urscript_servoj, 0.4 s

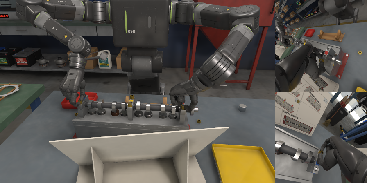R joints 108 45 -124 117 50 -61 94, 474 -191 158, -1 0 -100, 99 -11 -1, 2, tips 18 34 107, 19 57 109, 7 45 63, -11 42 56, -22 42 51. L joints 94 38 -109 71 135 -81 -103, 471 201 159, 0 1 -100, 59 81 1, 2, tips 18 -34 106, 19 -58 109, 6 -45 63, -10 -42 56, -22 -41 51. Torso joints 343. Base. Camera 1079 127 582, -86 -12 -50, -13 99 -2
servoj([1.8763, 0.7790, -2.1714, 2.0444, 0.8694, -1.0696, 1.6443]) # right
rq_move(249) # right
set_thumb([0.018, 0.034, 0.107]) # right
set_index([0.019, 0.057, 0.109]) # right
set_middle([0.007, 0.045, 0.063]) # right
set_ring([-0.011, 0.042, 0.056]) # right
set_little([-0.022, 0.042, 0.051]) # right
servoj([1.6337, 0.6641, -1.8951, 1.2326, 2.3553, -1.4170, -1.7938]) # left
rq_move(250) # left
set_thumb([0.018, -0.034, 0.106]) # left
set_index([0.019, -0.058, 0.109]) # left
set_middle([0.006, -0.045, 0.063]) # left
set_ring([-0.010, -0.042, 0.056]) # left
set_little([-0.022, -0.041, 0.051]) # left
set_torso([0.343])
set_base([0.000, 0.000, 0.0000])

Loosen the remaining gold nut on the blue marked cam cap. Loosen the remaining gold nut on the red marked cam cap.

servoj([1.9569, 0.8821, -2.2836, 1.9441, 1.2009, -0.5476, 0.7141]) # right
rq_move(255) # right
set_thumb([0.020, 0.053, 0.095]) # right
set_index([0.023, 0.037, 0.095]) # right
set_little([-0.021, 0.042, 0.052]) # right
servoj([1.7074, 0.8758, -1.9713, 1.5374, 2.2905, -0.9317, -1.1896]) # left
rq_move(253) # left
set_thumb([0.020, -0.053, 0.096]) # left
set_index([0.022, -0.038, 0.095]) # left
set_ring([-0.011, -0.042, 0.057]) # left
set_little([-0.021, -0.041, 0.051]) # left
set_torso([0.342])
set_base([0.000, 0.000, 0.0001])
